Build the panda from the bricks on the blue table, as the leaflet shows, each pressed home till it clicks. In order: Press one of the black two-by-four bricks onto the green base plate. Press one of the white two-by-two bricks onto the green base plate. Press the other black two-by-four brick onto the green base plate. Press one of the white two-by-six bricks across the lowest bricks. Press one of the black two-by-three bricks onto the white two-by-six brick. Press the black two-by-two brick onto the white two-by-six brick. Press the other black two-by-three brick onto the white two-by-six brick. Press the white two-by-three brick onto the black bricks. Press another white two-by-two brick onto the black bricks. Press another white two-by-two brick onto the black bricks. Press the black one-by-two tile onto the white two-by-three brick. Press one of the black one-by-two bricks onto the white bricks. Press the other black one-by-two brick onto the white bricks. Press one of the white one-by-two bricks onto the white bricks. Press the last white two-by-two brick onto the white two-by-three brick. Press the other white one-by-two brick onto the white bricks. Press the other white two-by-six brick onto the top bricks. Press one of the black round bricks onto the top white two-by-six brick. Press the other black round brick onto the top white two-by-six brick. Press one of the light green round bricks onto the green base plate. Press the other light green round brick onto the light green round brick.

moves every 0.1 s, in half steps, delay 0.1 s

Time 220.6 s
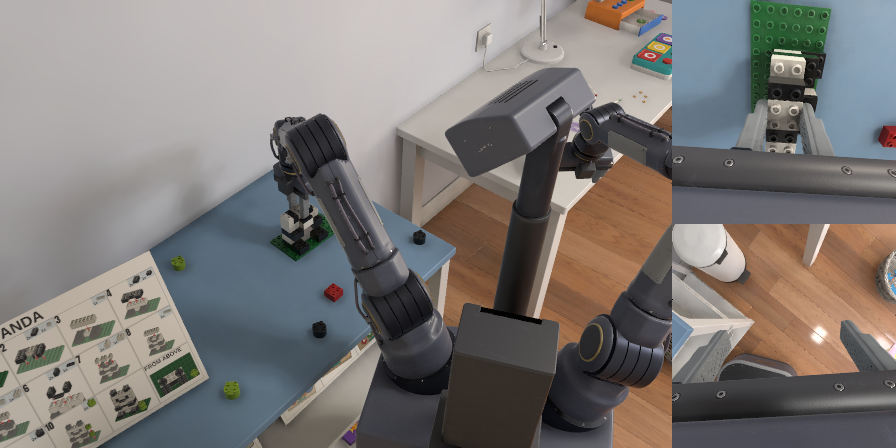C543 R618746547498592539600501503109e643672453 L464776558500600500572500430030e481678492

hold
hold
L501506499
L501498499500500500510
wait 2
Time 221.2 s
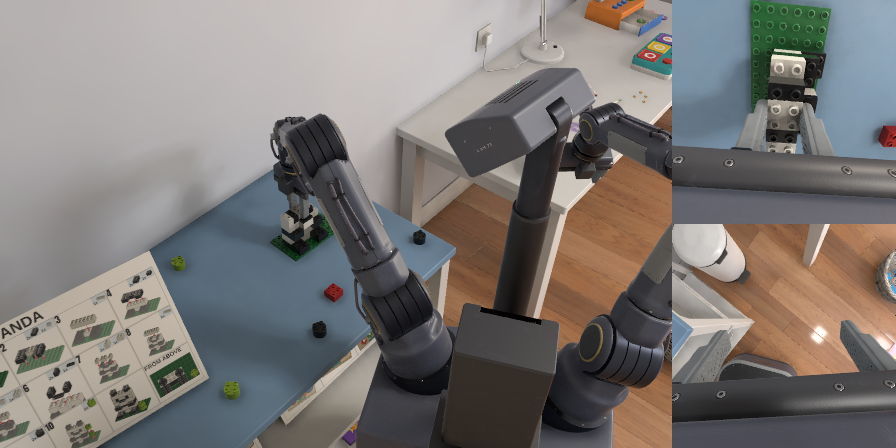C543 R618747547498592539600501503109e643672453 L464776558500600500572500430030e481678492

hold
hold
hold
L501494499
L501482499
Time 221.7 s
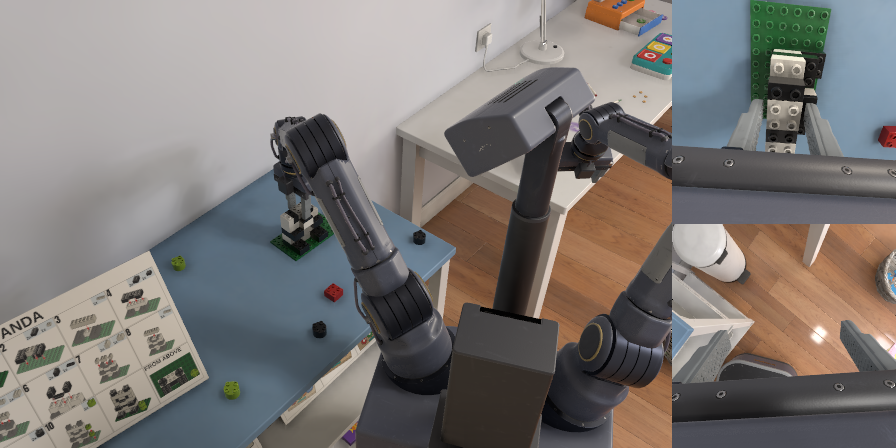C543 R618746547498592539600501503109e643672453 L464776558500600500572500430040e481678492

L500468494
L489456477496502501500
L477454455487504504500
L460466424473510510500
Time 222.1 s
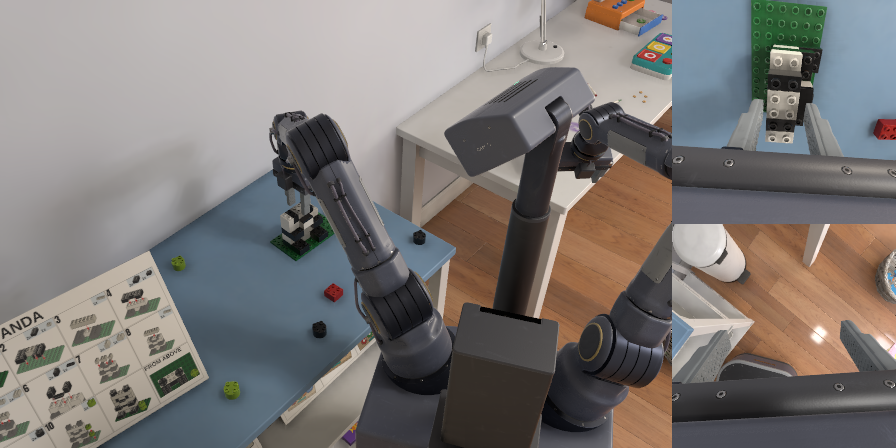C543 R618746547498592539600501503109e643672453 L464770556499600499571500430040e482676489

L446484399460514514500
L436496383458516517500
L436502380462514516500
L437504379463514514500
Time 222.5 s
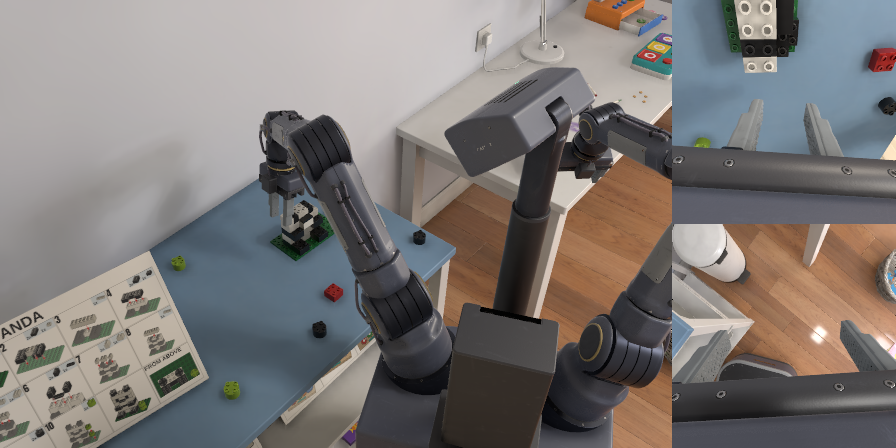C543 R618746547498592539600501503109e643672453 L453766537489597476565489425040e483674485

L436504377463512514500
L436504383465512513500
L434502382465514513500
L433502380463514514500
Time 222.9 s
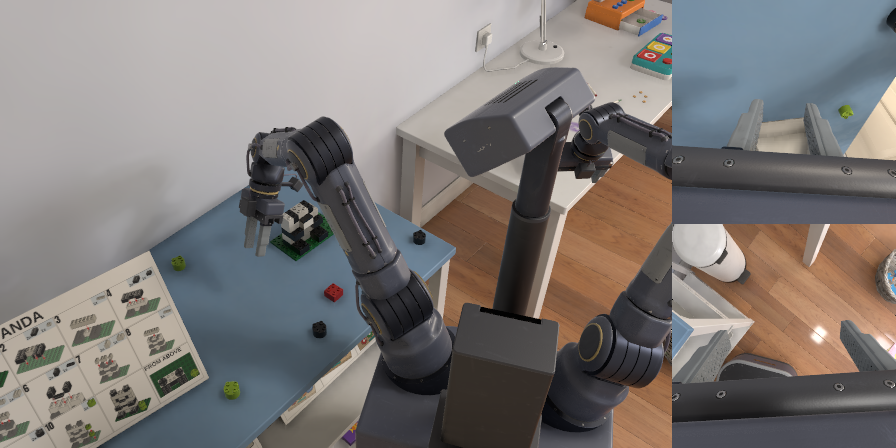C543 R618746547498592539600501503109e643672453 L440767513477586455560476424040e484673482

L434502382465514516500
L436502386463514514500
L437504384462514516500
L444506400465514513500
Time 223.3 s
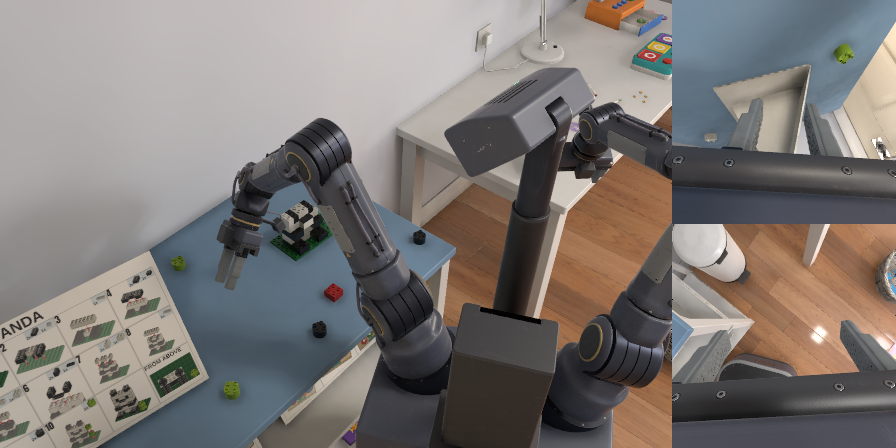C543 R618746547498592539600501503109e643672453 L426768489464569437556462426040e483673481

L456508420472512511500
L469512444480508509500
L483514469490504504500e483512509
L493508484
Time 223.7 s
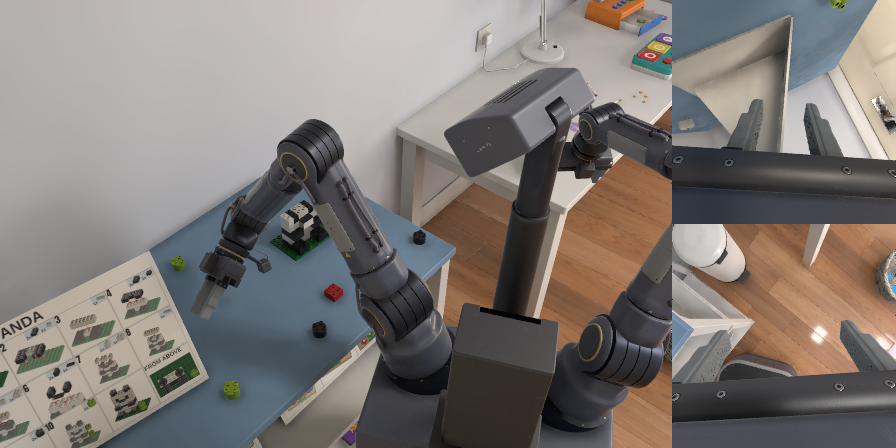C543 R618746547498592539600501503109e643672453 L416770471454551428553451431040e479676485

L499502493
hold
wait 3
L500500497
hold
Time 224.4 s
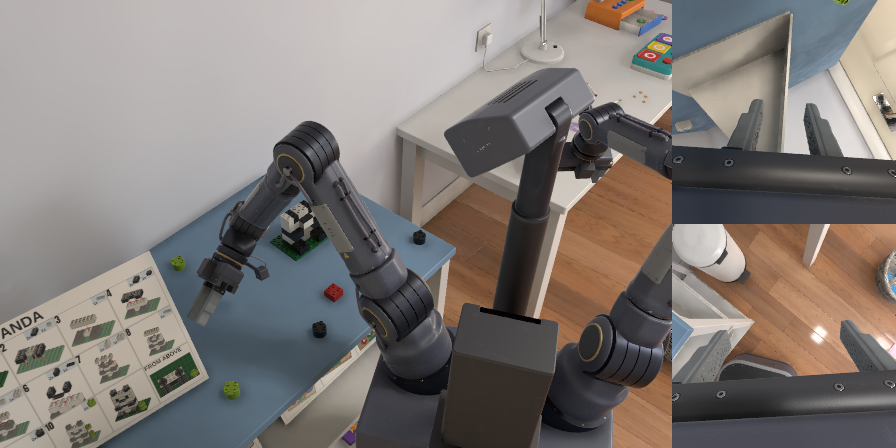C543 R618746547498592539600501503109e643672453 L415771470453550427553450432040e478677485

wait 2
L497504489
L490510479
L484518470
L481520468
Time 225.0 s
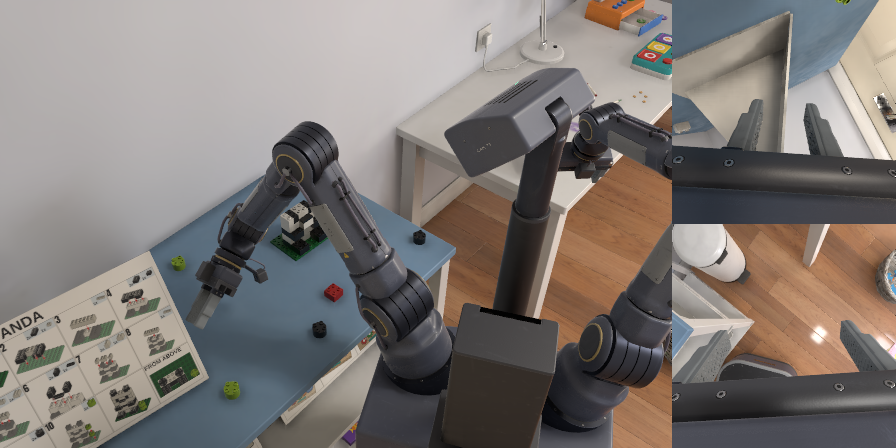C543 R618746547498592539600501503109e643672453 L414772468453550427553450432040e477678486

L479522465
L480520466
L484516470
L490510479
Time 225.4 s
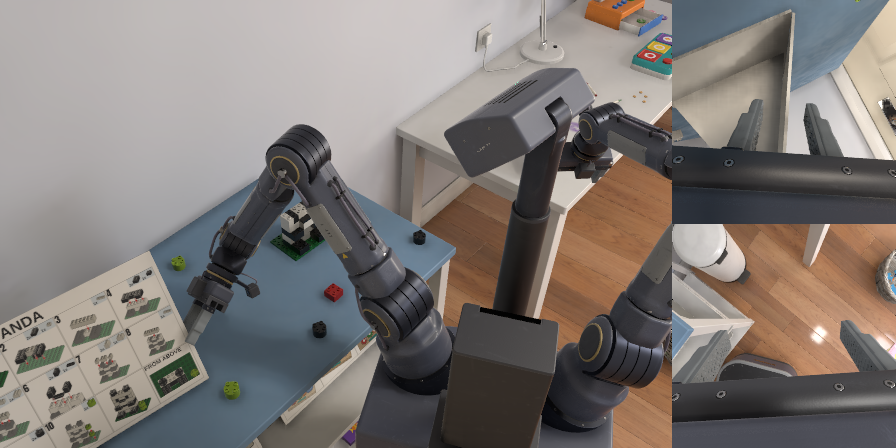C543 R618746547498592539600501503109e643672453 L409777461454550427553450432040e473681488

L496506487
hold
hold
L501498499501500501460
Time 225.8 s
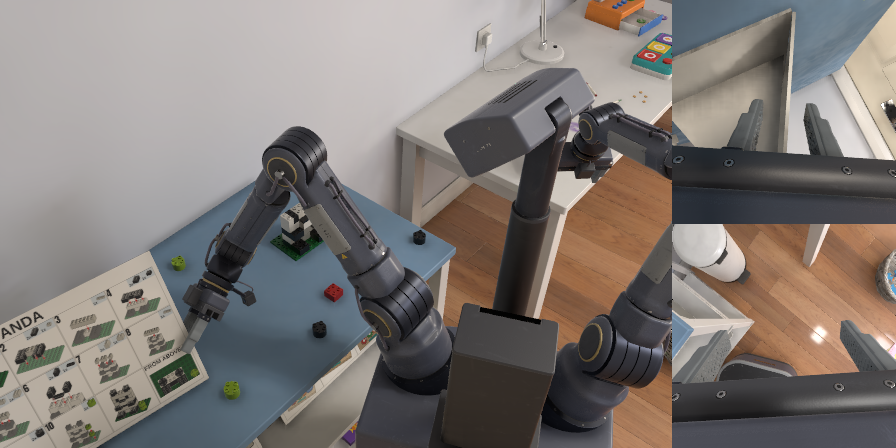C543 R618746547498592539600501503109e643672453 L408779459453550427553450432040e472682488

hold
L501498499500500500500
hold
hold
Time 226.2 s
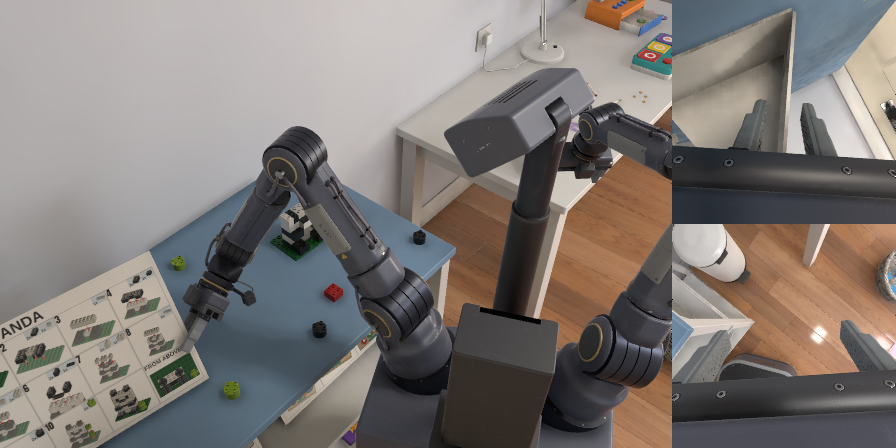C543 R618746547498592539600501503109e643672453 L408779459453550427553450432026e472682488

hold
hold
hold
L501500501
L510498510
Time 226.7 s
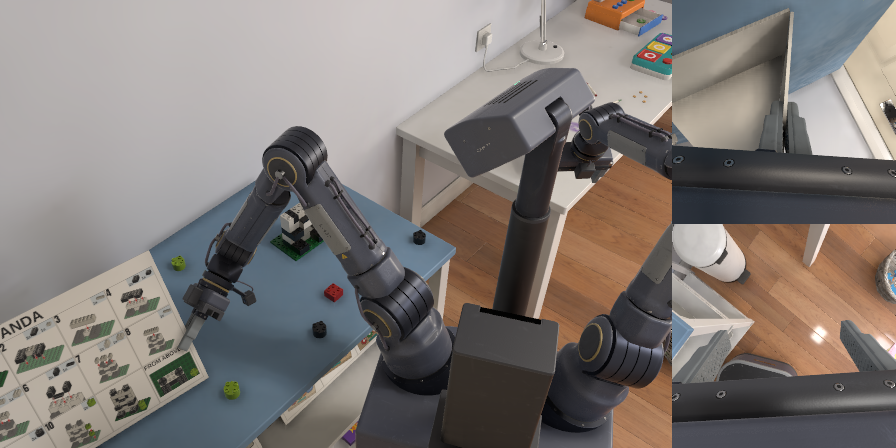C543 R618746547498592539600501503109e643672453 L408779459454550427554450432003e472682488

L521498521
L533496532
L541496541
L550496552
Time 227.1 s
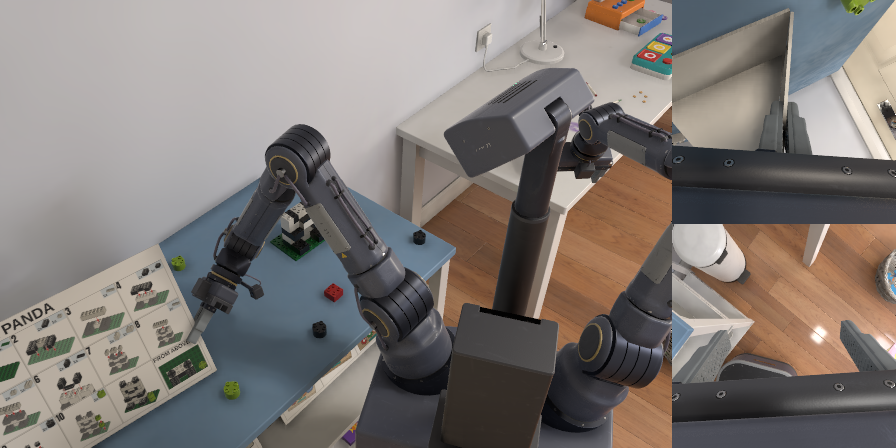C543 R618746547498592539600501503109e643672453 L413778464453550427554450432003e474681489

L557498562
L563498565
L563498565
L564498566
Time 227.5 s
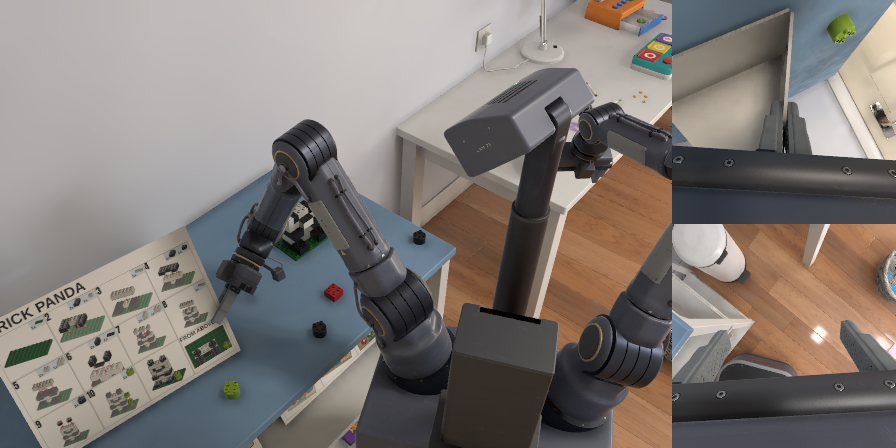C543 R618746547498592539600501503109e643672453 L425778477454550427554450432003e476680491

L563498567
L563498565
L563498565
L563498565
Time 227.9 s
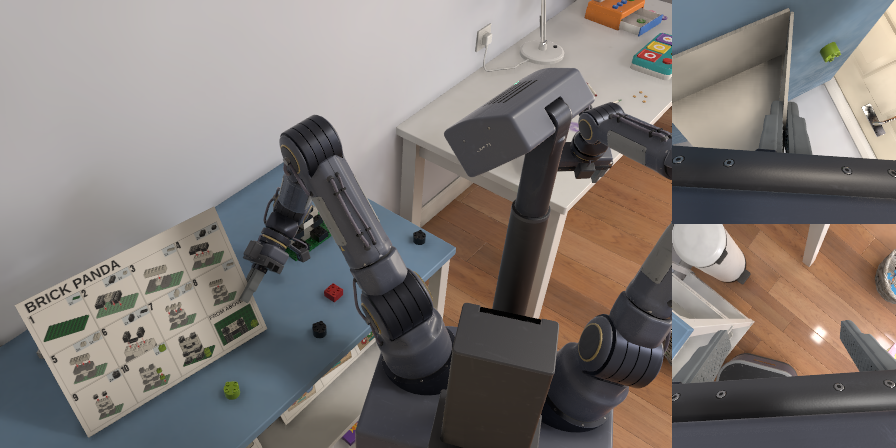C543 R618746547498592539600501503109e643672453 L438778491454550427554450432003e479681496

L563498567e507514532
L560498565
L554498556
L546500548
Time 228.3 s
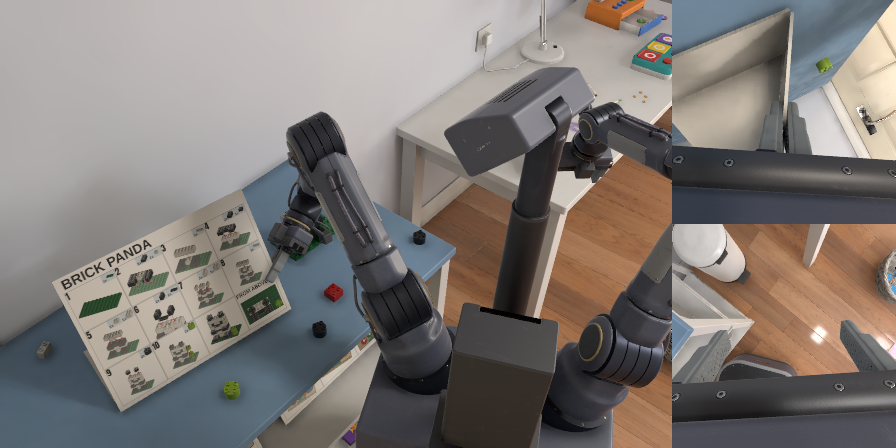C543 R618746547498592539600501503109e643671453 L450778505454550427554450432003e481684503

L534500537
L528502528
L521500521
L514500511
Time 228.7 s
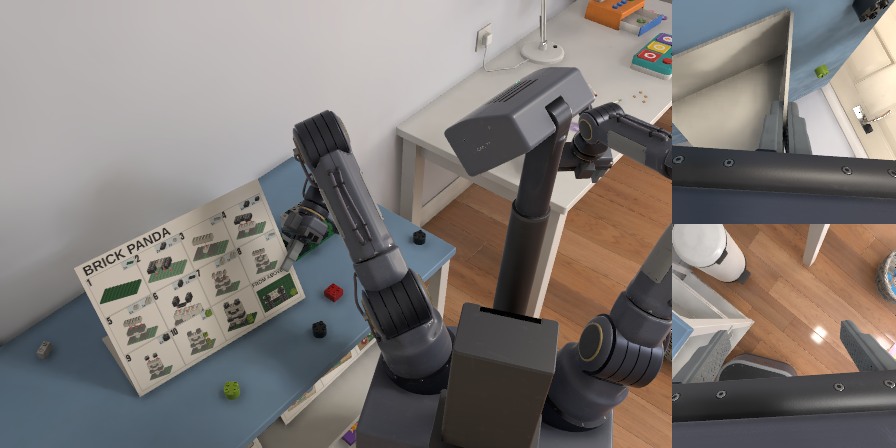C543 R618746547498592539600501503109e643671453 L458779513453550427554450432003e484687509

L506500503500500500537
hold
hold
hold
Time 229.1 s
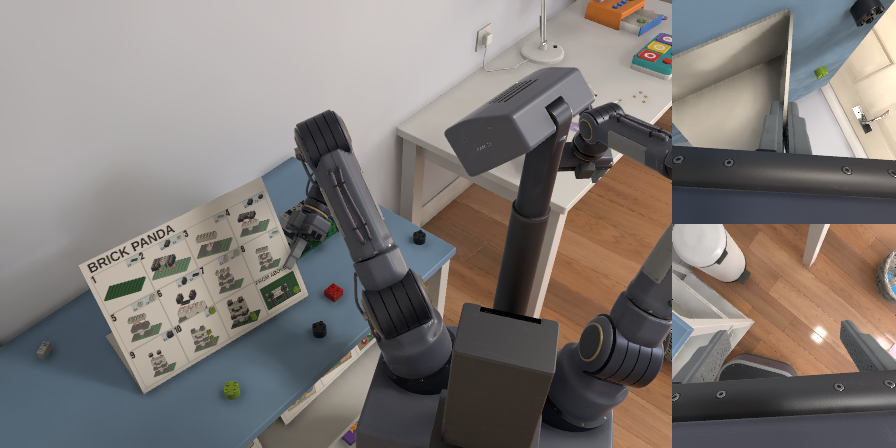C543 R618746547498592539600501503109e643671453 L458779514453550427554450432003e484687509

hold
hold
hold
hold
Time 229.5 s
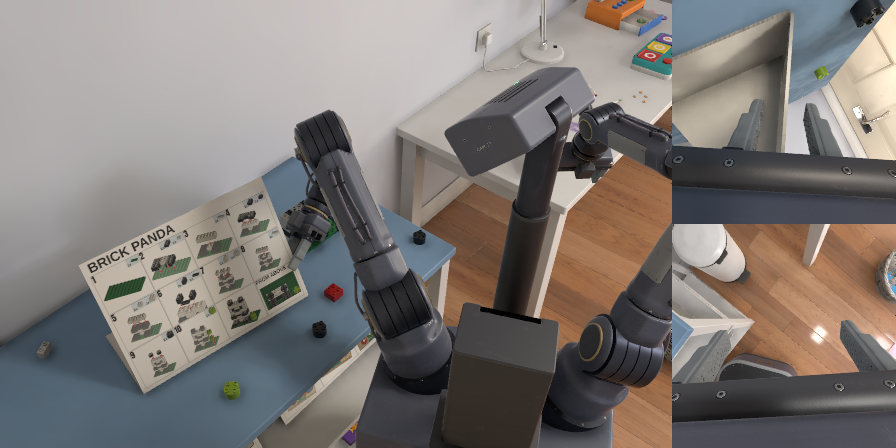C543 R618746547498592539600501503109e643672453 L458779514453550427554450432040e484687509

L501496499
L506492506
L511486517
L520478531
L527470541
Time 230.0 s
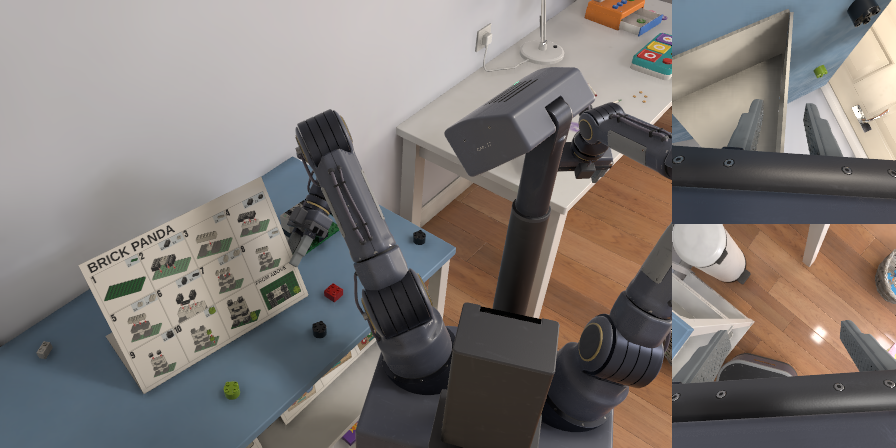C543 R618746547498592539600501503109e643672453 L460777517453550427554450432040e484687510

L531468545
L531468542
L523476531
L514484520
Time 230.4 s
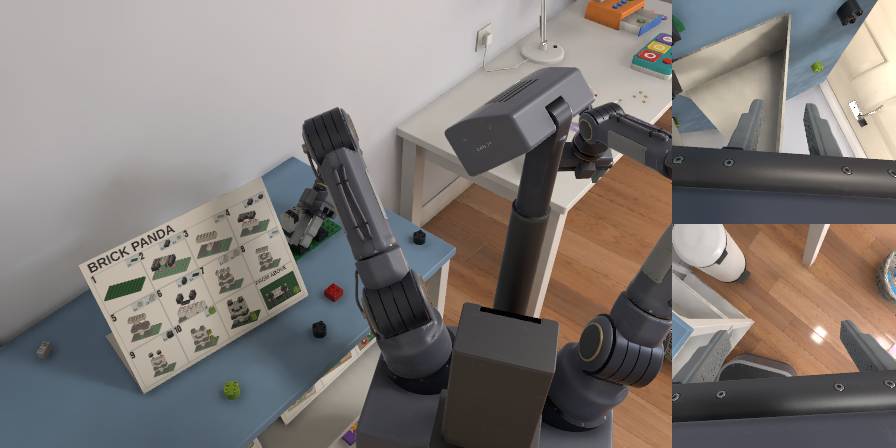C543 R618746547498592539600501503109e643672453 L466771526454550427554450432040e487688512

L506492508
hold
hold
L503496491504494501500
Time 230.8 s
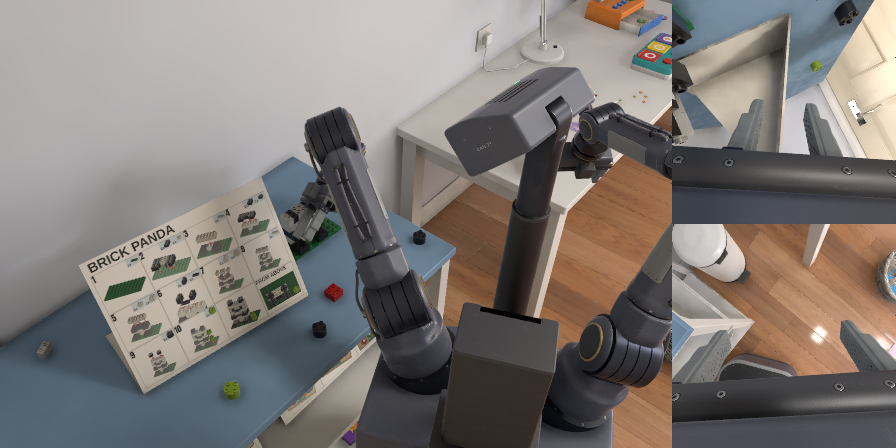C543 R618746547498592539600501503109e643671453 L467769528454550427554450432040e488688513

L506492486509486506500
L508486480513476510500
L511482474518466513503
L514478469524456515500
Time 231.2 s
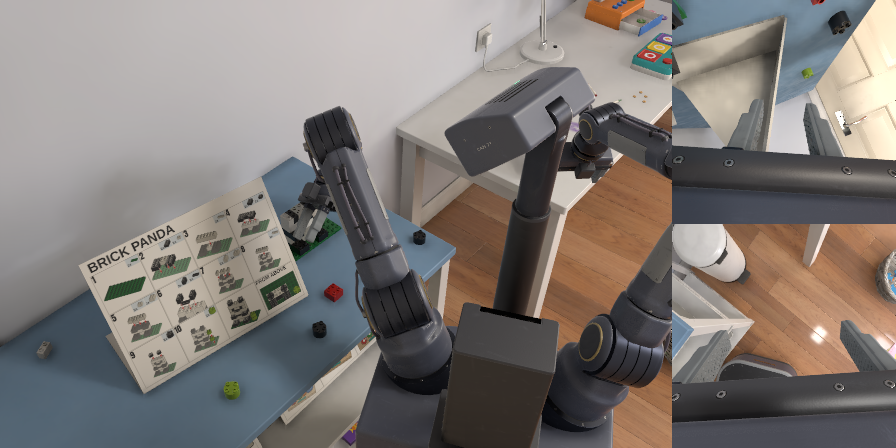C543 R618746547498592539600501503109e643671453 L468768525460553425564457436040e488686511

L515476467526450517500
L514476469527448518500
L513478470527450518500
L511478472527448518500
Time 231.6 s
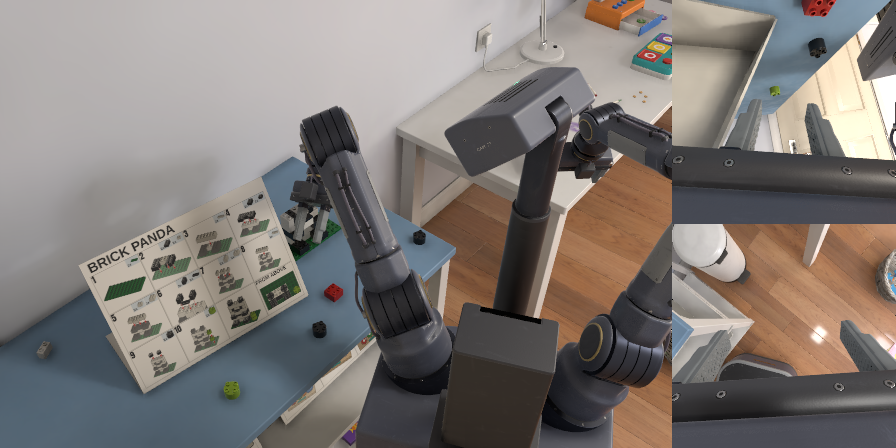C543 R618746547498592539600501503109e643672453 L471763518482565426590480460043e487678499

L508480474528448517500
L506480477527448518500
L504478479527448518503
L501474476526448517500
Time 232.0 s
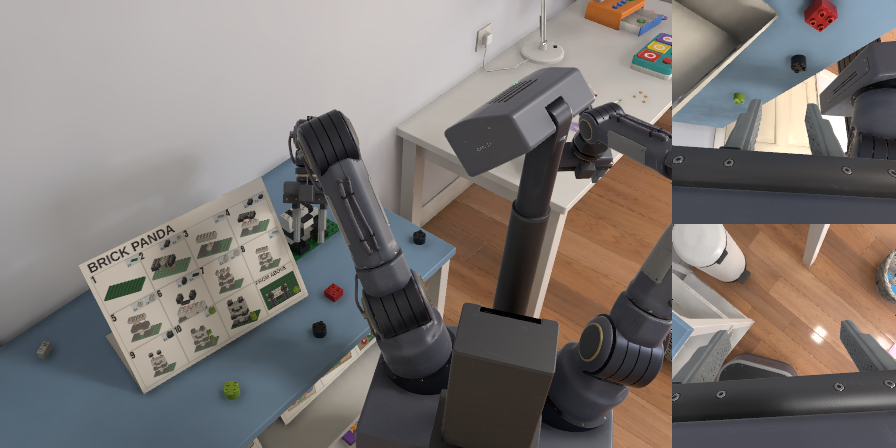C543 R618746547498592539600501503109e643672453 L473759514497576435599495490043e487674489

L496470473527450518504
L490470473527450518500
L484470476528448517500
L479470482528448517500
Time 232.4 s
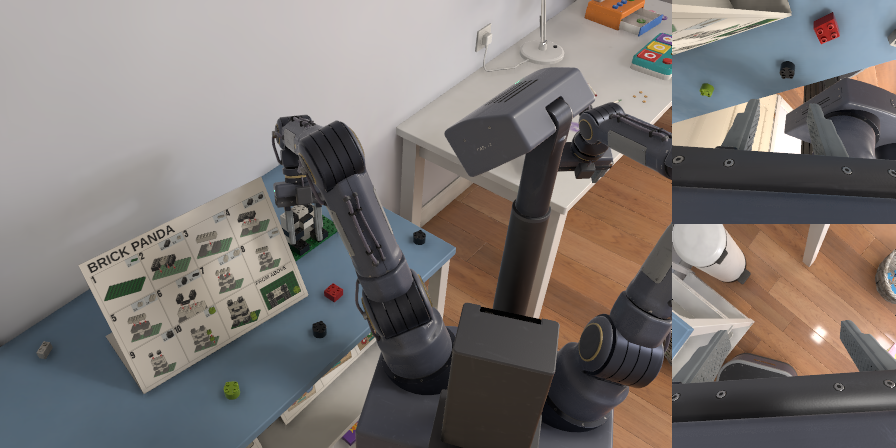C543 R618746547498592539600501503109e643672453 L471753509509589454595507532047e490668469

L473472485527448518500
L473476487527450518500
L473478490527450518503
L475480495527450518500
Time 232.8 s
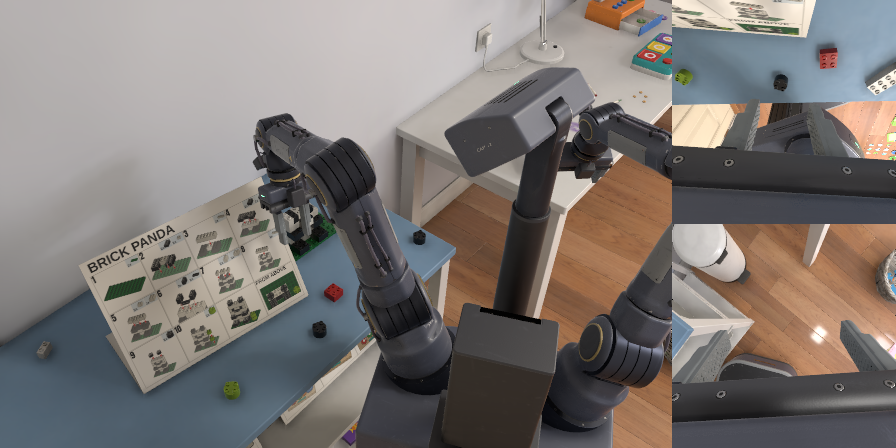C543 R618746547498592539600501503109e643672453 L466748507510596474578509561047e493667458

L475484495526450517500
L476488493524454515500e531498457
L477492492520462514500
L483498494514472511500
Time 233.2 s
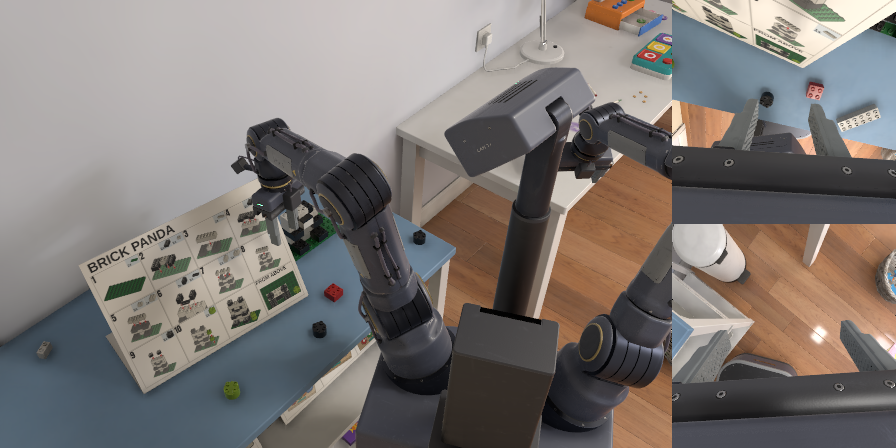C543 R618746547498592539600501503109e643672453 L460745506503600495549503587050e499666445

L491504497510484507500
L496502499506492503500
hold
hold
